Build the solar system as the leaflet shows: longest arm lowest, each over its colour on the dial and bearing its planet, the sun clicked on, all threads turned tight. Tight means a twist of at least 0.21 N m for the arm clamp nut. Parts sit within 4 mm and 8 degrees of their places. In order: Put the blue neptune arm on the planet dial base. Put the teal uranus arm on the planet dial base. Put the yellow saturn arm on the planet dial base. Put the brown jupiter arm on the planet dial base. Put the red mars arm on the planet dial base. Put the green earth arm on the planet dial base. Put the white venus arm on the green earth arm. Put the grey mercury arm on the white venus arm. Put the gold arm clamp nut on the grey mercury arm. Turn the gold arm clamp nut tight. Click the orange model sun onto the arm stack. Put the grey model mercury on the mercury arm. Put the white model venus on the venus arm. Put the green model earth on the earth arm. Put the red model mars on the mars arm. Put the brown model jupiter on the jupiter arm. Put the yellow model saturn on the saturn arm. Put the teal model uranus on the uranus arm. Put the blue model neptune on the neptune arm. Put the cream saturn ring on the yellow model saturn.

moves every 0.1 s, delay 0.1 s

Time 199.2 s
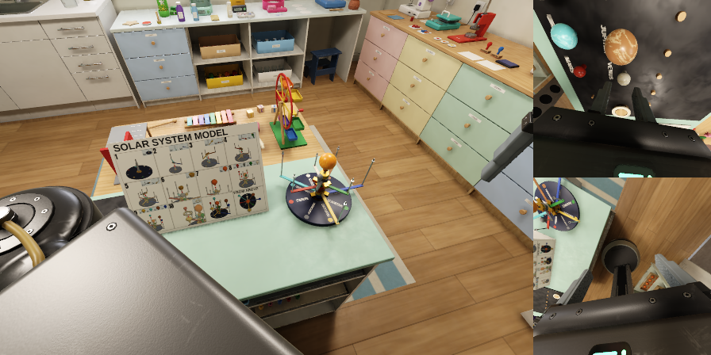C548 R582556292500600500581500442110e590469226 L350656306526597501496500600037e357551262 E536548

L500516501
L500516500
L500513500
L500508499
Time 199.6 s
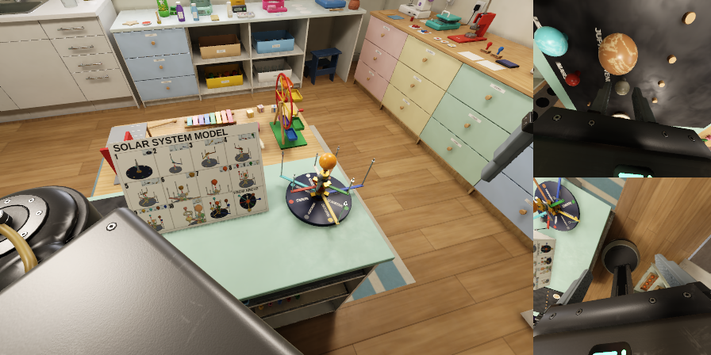C548 R582556292500600500581500442110e590469225 L350662306526597501496501600037e357556263 E536548

L501504500
L501502500
hold
hold
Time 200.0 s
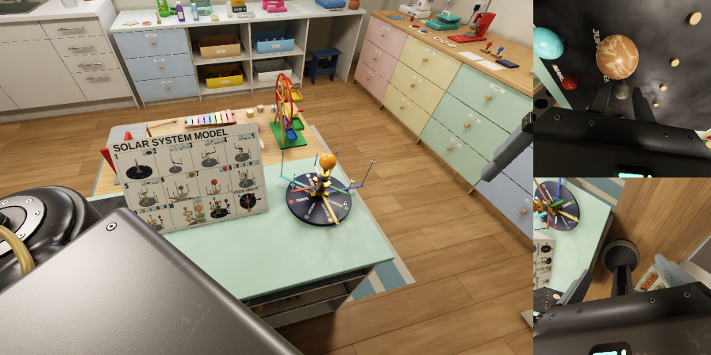C548 R582556292500600500581500442110e590469226 L350664306526597501496500600037e357557264 E536548

L500499500500500500477
hold
hold
L500500500
hold
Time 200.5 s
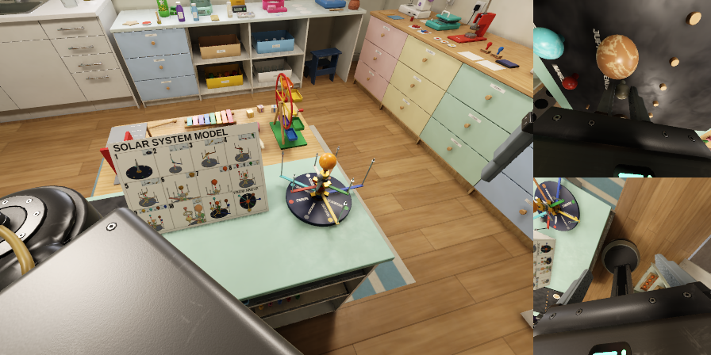C548 R582556292500600500581500442110e590469226 L350664306526597501496500600024e357557264 E536548

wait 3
L500497500
L500493500
L502486500
L505481502
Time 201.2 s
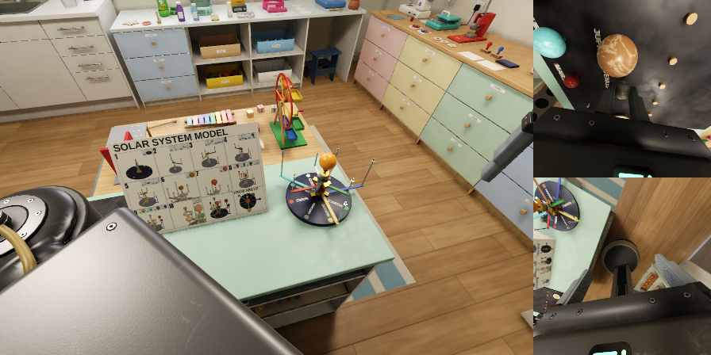C548 R582556292500600500581500442110e590469225 L350662306526597501496500600024e357556264 E536548

L513477508501501500500
L523477515501502500500
L535478523500503500500e499492503
L544479529499504500500e498496511
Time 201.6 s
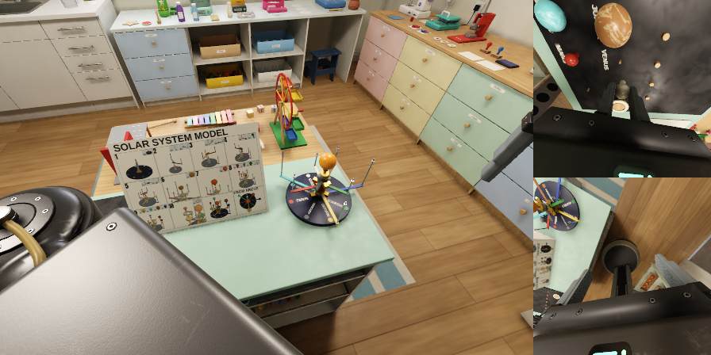C548 R582556292500600500581500442110e590469226 L357653311525597501497500600024e357551262 E536548

L550481532499504501500
L554482533500504501500
L556482533500505501500
L555482531500505501500e500500536
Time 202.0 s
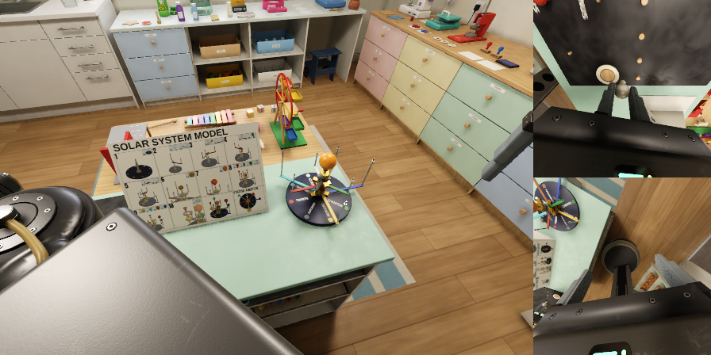C548 R582556292500600500581500442110e590469225 L378645324523597499503500600024e356549269 E536548

L557484530500505502500e502505542
L557487529500505502500
L558492528500505502500
L560495527500504501500
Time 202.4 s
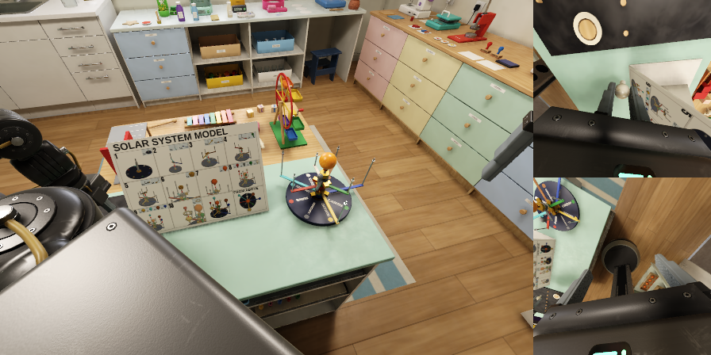C548 R582556292500600500581500442110e590469226 L401638336520598498510500599024e357549286 E536548

L561498525501504501500
L563499523501505502500
L563499521500505501500
L564497520500505500500
